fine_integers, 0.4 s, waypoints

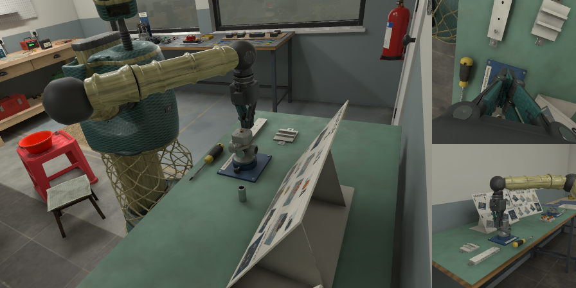R 687 -195 120, 0 0 -100, 100 -3 0, 0. Camera 1048 -977 574, -46 73 -51, 88 46 -13
68702,-19522,11966,22536,21842,-43,0

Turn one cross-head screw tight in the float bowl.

70288,-19964,11732,22551,21870,-50,0
